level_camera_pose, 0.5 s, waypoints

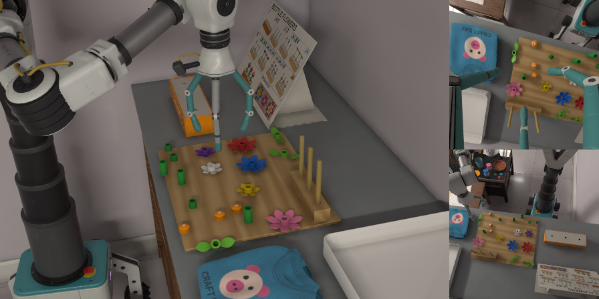R -41 636 1127, -1 100 0, 5 0 100, 99, tips 0 -55 200, 49 28 200, -49 28 200. Base. Camera 1709, -3 52 86, 100 5 0
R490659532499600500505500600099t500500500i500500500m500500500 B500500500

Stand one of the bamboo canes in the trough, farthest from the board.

R514671553500600500517500598054t500524500i479488500m521488500
